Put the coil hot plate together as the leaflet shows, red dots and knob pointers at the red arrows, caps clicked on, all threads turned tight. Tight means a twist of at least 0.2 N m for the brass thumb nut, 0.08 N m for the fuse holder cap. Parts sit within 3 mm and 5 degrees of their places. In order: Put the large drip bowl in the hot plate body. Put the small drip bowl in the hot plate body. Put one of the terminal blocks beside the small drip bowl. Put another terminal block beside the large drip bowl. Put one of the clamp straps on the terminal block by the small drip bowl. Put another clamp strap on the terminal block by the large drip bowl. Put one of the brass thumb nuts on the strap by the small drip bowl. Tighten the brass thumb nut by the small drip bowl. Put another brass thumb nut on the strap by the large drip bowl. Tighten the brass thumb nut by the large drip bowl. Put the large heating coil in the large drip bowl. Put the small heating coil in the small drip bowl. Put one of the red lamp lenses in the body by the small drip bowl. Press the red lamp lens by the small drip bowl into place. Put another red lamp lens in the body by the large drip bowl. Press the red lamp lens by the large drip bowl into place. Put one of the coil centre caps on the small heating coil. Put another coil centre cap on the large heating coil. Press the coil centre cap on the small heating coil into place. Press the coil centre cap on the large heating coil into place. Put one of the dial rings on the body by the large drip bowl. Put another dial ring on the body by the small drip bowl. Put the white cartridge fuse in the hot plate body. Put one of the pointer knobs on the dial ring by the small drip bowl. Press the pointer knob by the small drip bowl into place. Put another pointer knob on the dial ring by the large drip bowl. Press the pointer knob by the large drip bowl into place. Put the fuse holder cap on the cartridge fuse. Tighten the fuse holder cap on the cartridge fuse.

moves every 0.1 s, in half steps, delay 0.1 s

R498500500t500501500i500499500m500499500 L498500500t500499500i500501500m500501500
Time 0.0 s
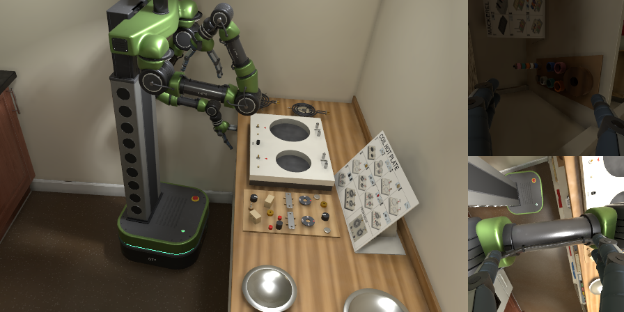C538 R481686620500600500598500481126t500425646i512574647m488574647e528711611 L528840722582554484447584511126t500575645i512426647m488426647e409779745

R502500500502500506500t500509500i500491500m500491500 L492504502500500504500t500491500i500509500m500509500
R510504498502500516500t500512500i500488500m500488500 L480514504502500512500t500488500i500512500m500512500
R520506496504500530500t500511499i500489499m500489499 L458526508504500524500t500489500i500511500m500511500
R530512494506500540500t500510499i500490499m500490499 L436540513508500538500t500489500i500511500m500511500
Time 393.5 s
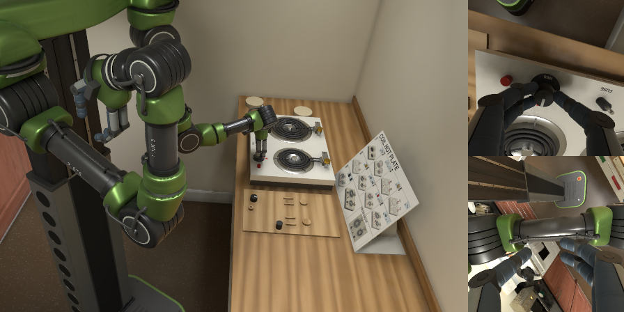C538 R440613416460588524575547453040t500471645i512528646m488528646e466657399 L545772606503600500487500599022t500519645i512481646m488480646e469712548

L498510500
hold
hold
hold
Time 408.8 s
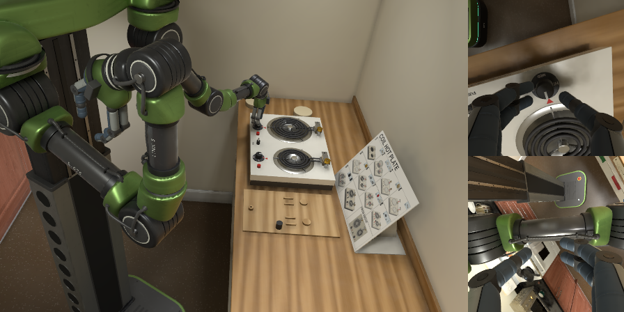C538 R440613416460588524575547453040t500471645i512528646m488528646e466657399 L547769666501600504539496592036t500527645i512474647m488474647e486696582

L508486526512500494500
L512490534512500494500
L510496530
L506504520
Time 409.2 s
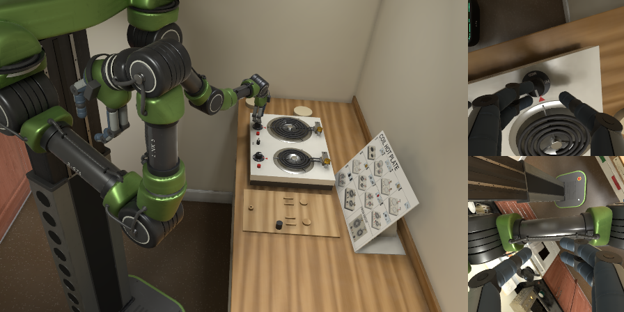C538 R440613416460588524575547453040t500471645i512528646m488528646e466657399 L549768670503600509539490592036t500527645i512474647m488474647e486695582

L500508510
L496518502
L494530498
L492542494
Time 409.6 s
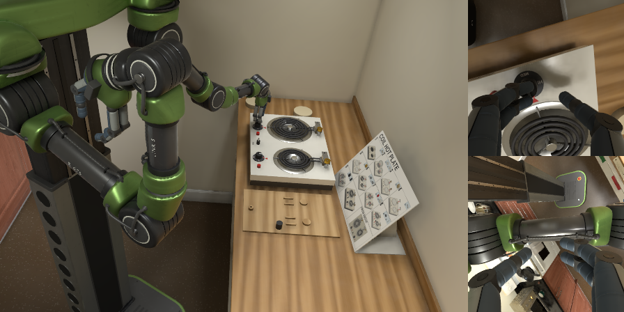C538 R440613415460588524575547453040t500471645i512528646m488528646e466657399 L549769672504599510539489592036t500527645i512474646m488474646e488692585

L492554494
L492558496i500498502m500498502
L494560498i500497503
L494560498i500495504m500496504
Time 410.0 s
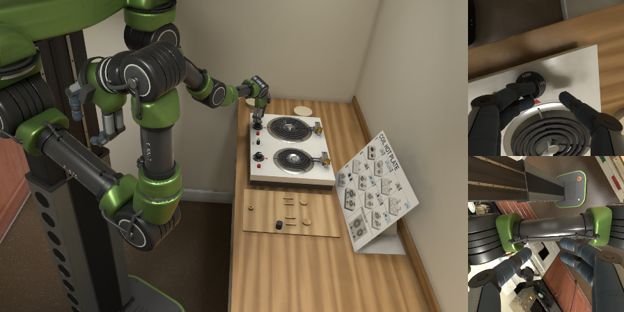C538 R438614413460588524575547453040t500471645i512528646m488528646e466657399 L549770671504599510539489591033t500527645i512477643m488477643e490690587

L494558500i500494505m500494505
Li500493505
Li500493506m500493506
Li500492506m500492506
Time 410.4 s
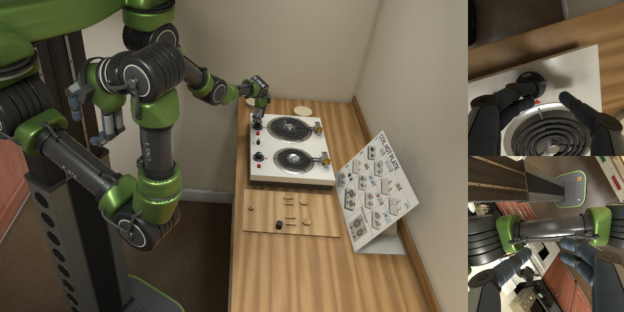C538 R438614414460588524575547453040t500471645i512528646m488528646e467658400 L549770671504600509539490591034t500527645i512477643m488477643e491688589

Li500492507m500492507
L492550498i500491506m500492506
L494532498i500491506m500492506
L494516500m500491505
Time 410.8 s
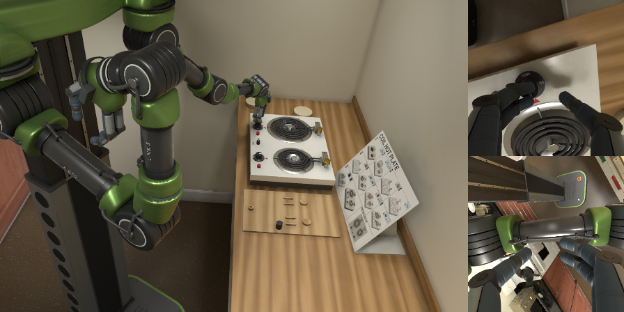C538 R439614414460588524575547453040t500471645i512528646m488528646e467657400 L549770671504600509539491591035t500527645i512476646m488476646e491688589

L496498500i500490505m500491505
L496484490m500491504
L496470470
L499464432502496498500i500494501m500494501
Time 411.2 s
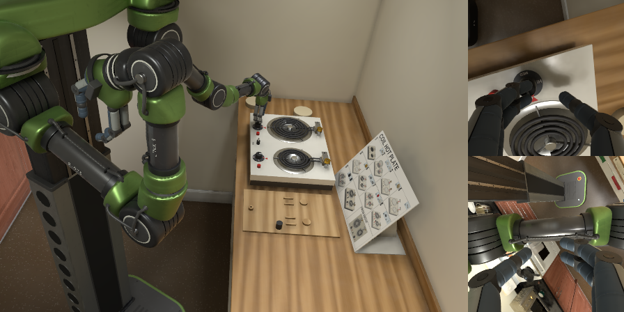C538 R441613416460588524575547453040t500471645i512528646m488528646e467657399 L550768671503600509539491592042t500527645i512469651m488469651e488693584

L503464388502492498500i500501498m500500498
L505476352500488500500i500506496m500506496
L508492332498486500500
L510500326496482502500i500504498m500504498
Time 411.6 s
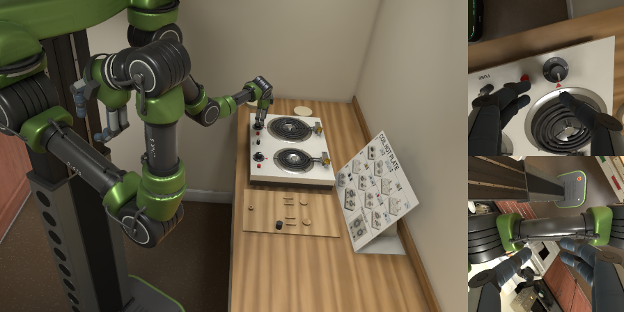C538 R440613415460588524575547453040t500471645i512528646m488528646e466657399 L551763651503599510534490593038t500527645i512472647m488472648e482704569

L512504324496480502500
L512504324496478502500
L510504322496476500500
L510504320494474500500
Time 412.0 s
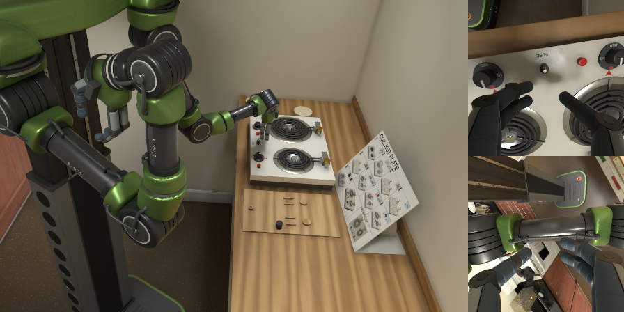C538 R440613416460588524575547453040t500471645i512528646m488528646e467657399 L554764623502600508523492597037t500527645i512474647m488474647e476710554

L510502320494474500500
L510502320494476500500
L512504320494478502500
L512504320494480502500
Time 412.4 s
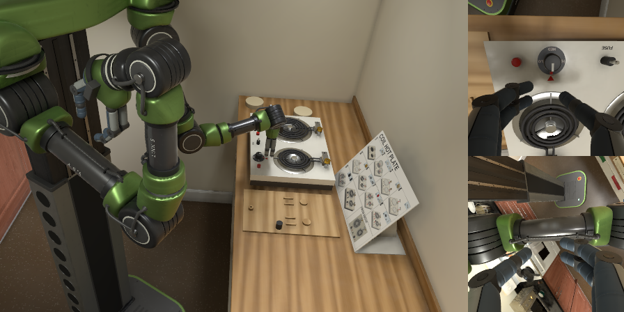C538 R440613415460588524575547453040t500471645i512528646m488528646e466657399 L555765598501600506512494599037t500527645i512474647m488474647e473712547

L512504320494482502500
L512504320494484500500
L512504320494486500500
L512504320
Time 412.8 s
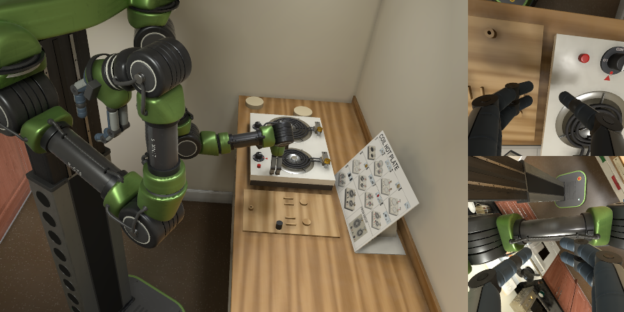C538 R440613416460588524575547453040t500471645i512528646m488528646e466657399 L558766567500600504501496600037t500527645i512474647m488474647e471712539

L512506320494494500500
L510514322494500500500
L510526328494504502500
L511540346
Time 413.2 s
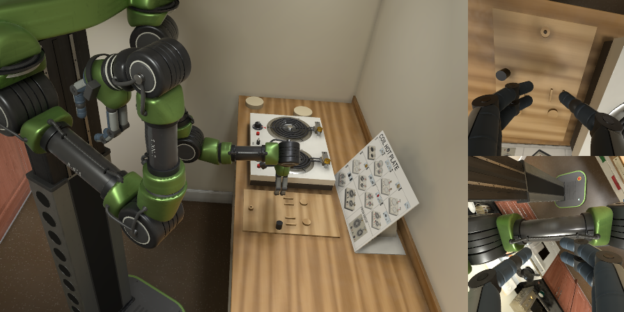C538 R440613415460588524575547453040t500471645i512528646m488528646e466657399 L560767542501600502499498600037t500527645i512474647m488474647e473712535

L507558374496506502500
L505564410
L502562448
L500546474
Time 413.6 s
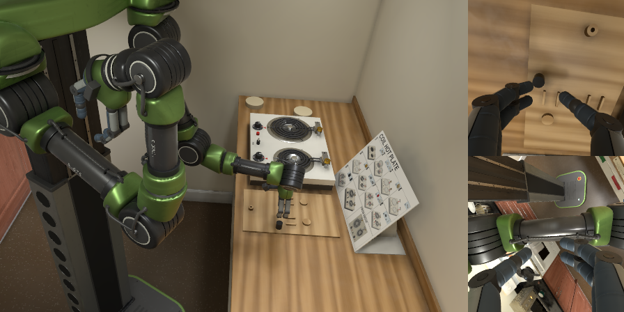C538 R440613415460588524575547453040t500471645i512528646m488528646e466657399 L561776522499600501501499600037t500527645i512474647m488474647e478710529

hold
hold
L498502500
hold
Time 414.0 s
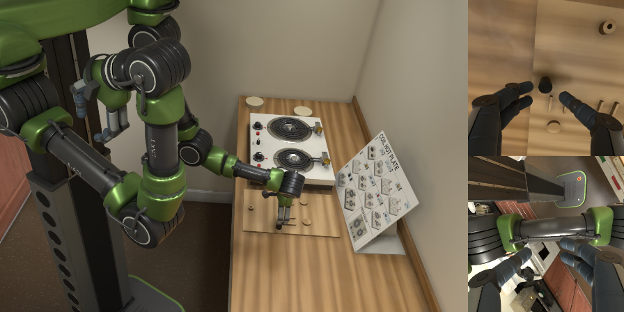C538 R440613415460588524575547453040t500471645i512528646m488528646e466657399 L561780520499600501502499600037t500527645i512474647m488474647e480710528

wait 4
L498498502
hold
hold
L498512502t500499500i500501499m500502499
L498526502500502498500t500496499i500504499m500505499
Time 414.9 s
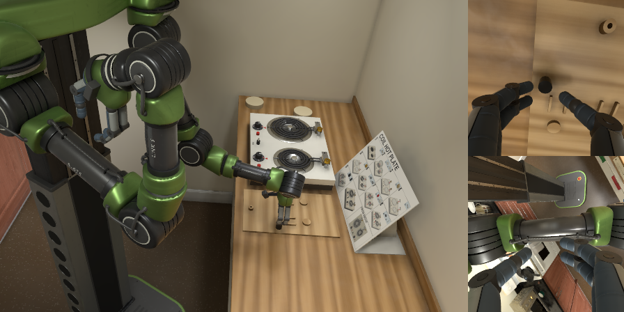C538 R440613415460588524575547453040t500471645i512528646m488528646e466657399 L562781521499600500502500600036t500527645i512474647m488474647e480710528

L498536502t500499500i500501500m500501500
L498538500t500496499i500504499m500503499
L498532500t500499501i500501501m500501501
L498526500t500498500i500502500m500502500
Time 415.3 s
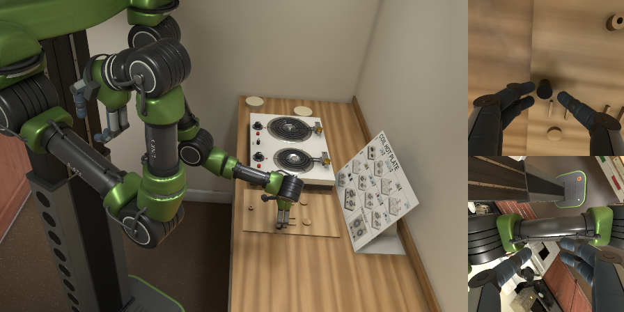C538 R440613415460588524575547453040t500471645i512528646m488528646e466657399 L562786521500600500502500600031t500524645i512477646m488477646e481709528

L498518502t500500501i500500501m500500501
hold
L496504502
hold
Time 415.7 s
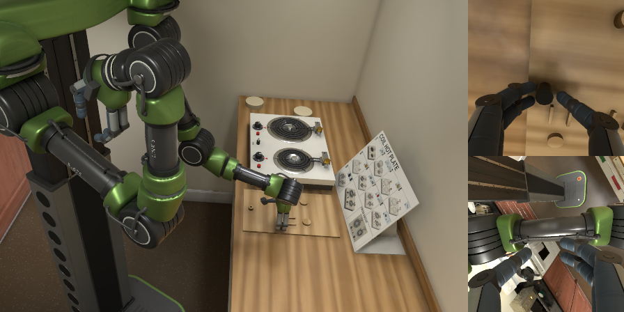C538 R440613415460588524575547453040t500471645i512528646m488528646e466657399 L562789521500600500502500600030t500524646i512477647m488477647e482709527

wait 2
Lt500495500i500505500m500505500
Li500506500m500506500
Lt500495500i500506500m500506500
Lt500495500i500506500m500506500
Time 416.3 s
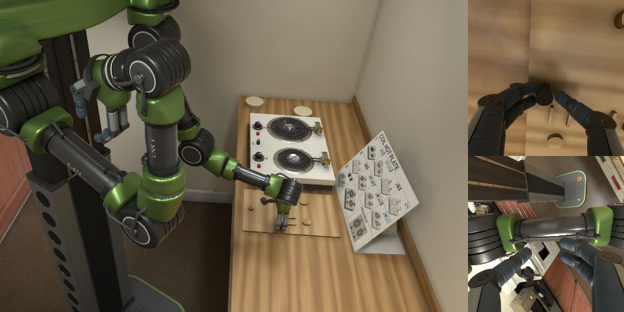C538 R440613415460588524575547453040t500471645i512528646m488528646e466657399 L562789521500600500502500600023t500520646i512480647m488480647e481709527

Lt500495500i500506500m500506500
Lt500498499i500502499m500502499
Lt500494497i500505497m500505497
Lt500489495i500508496m500507496
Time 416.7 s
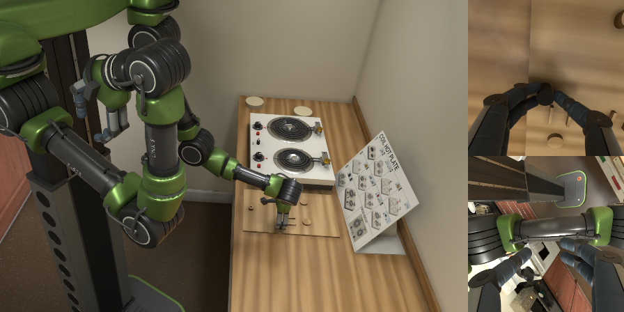C538 R440613415460588524575547453040t500471645i512528646m488528646e466657399 L562789521500600500502500600018t500519646i512484647m488484647e481709527

Lt500488496m500508497
L498494500i500508497
L498486500500498500500t500490496
L496462508500492500500i500509497m500508497
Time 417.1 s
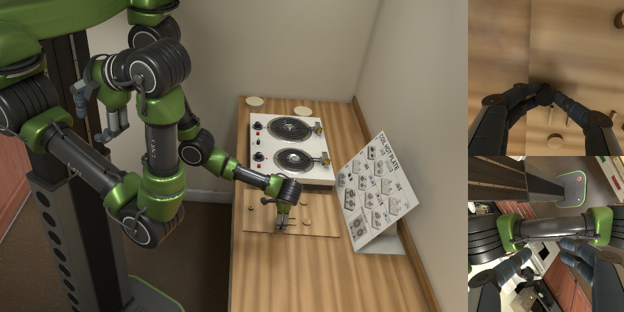C538 R440613415460588524575547453040t500471645i512528646m488528646e466657399 L562789521500600500502500600016t500517645i512484646m488484646e481709528

L494436520498478500500
L490420554498446498500
L485416588496414492500
L479430614488394474500
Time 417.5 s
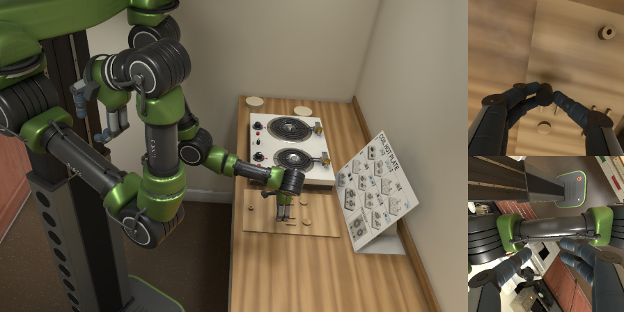C538 R440613415460588524575547453040t500471645i512528646m488528646e466657399 L561780525501600500486500599016t500517645i512484646m488484646e480710529

L475448622482388454500
L473466618477384444500
L473476608473382444500
L477482594470378450500
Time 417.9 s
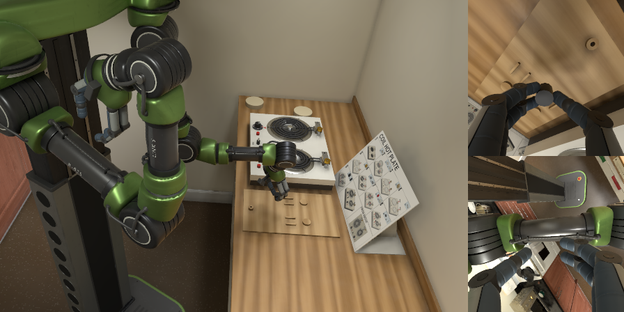C538 R440613416460588524575547453040t500471645i512528646m488528646e466657399 L558771546529596497429524566016t500516645i512484646m488485646e467713537

L481486584466374456500
L485490576464372466500
L487490572460372474500
L487490570458372482500
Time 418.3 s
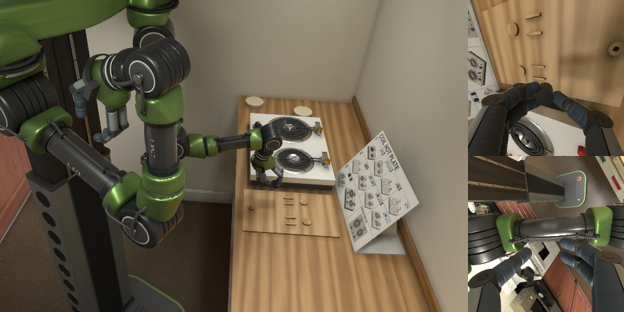C538 R440613415460588524575547453040t500471645i512528646m488528646e466657399 L556769559548587507412548501015t500516645i512483647m488486646e460714539

L487490570456370490500
L487490570452372500500t500491497i500511496m500505499
L489488572450372508500
L491486576448374516500
